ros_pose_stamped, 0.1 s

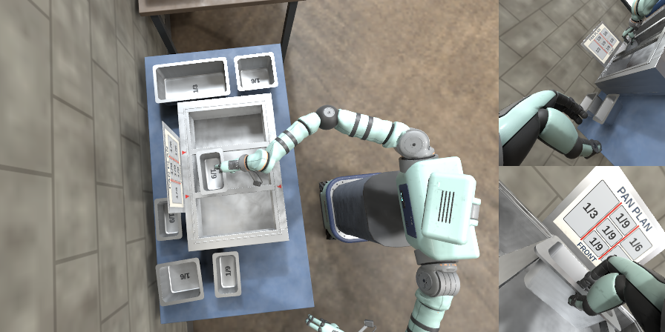R 799 -225 156, 41 -3 -91, 91 -7 41, 0, tips 13 31 104, 18 42 106, 4 44 104. L 518 329 262, 34 -16 -93, -84 39 -38, 37, tips 12 -14 105, 18 -64 106, 4 -65 106. Base. Camera 702 -62 1349, -1 -14 -99, -99 10 0
right_pose: {position: {x: 0.7987, y: -0.2251, z: 0.1559}, orientation: {x: 0.719, y: 0.663, z: 0.143, w: 0.152}}
right_gripper: {position: 0.0000}
right_thumb: {thumb_x: 0.0134, thumb_y: 0.0310, thumb_z: 0.1041}
right_index: {index_x: 0.0184, index_y: 0.0421, index_z: 0.1055}
right_middle: {middle_x: 0.0041, middle_y: 0.0440, middle_z: 0.1039}
left_pose: {position: {x: 0.5179, y: 0.3287, z: 0.2623}, orientation: {x: -0.529, y: 0.827, z: -0.160, w: 0.104}}
left_gripper: {position: 0.0375}
left_thumb: {thumb_x: 0.0124, thumb_y: -0.0144, thumb_z: 0.1050}
left_index: {index_x: 0.0177, index_y: -0.0645, index_z: 0.1056}
left_middle: {middle_x: 0.0038, middle_y: -0.0646, middle_z: 0.1058}
base: {forward: 0.0000, left: 0.0000, turn_left: 0.000}

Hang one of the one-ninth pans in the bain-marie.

right_pose: {position: {x: 0.8239, y: -0.2249, z: 0.1505}, orientation: {x: 0.718, y: 0.662, z: 0.146, w: 0.157}}
right_thumb: {thumb_x: 0.0163, thumb_y: 0.0463, thumb_z: 0.0991}
right_index: {index_x: 0.0170, index_y: 0.0334, index_z: 0.1016}
right_middle: {middle_x: 0.0041, middle_y: 0.0397, middle_z: 0.1015}
left_pose: {position: {x: 0.5179, y: 0.3290, z: 0.2622}, orientation: {x: -0.528, y: 0.827, z: -0.161, w: 0.104}}
left_gripper: {position: 0.0374}
left_thumb: {thumb_x: 0.0125, thumb_y: -0.0142, thumb_z: 0.1050}
left_index: {index_x: 0.0177, index_y: -0.0645, index_z: 0.1055}
left_middle: {middle_x: 0.0038, middle_y: -0.0646, middle_z: 0.1057}
base: {forward: 0.0000, left: -0.0001, turn_left: 0.000}
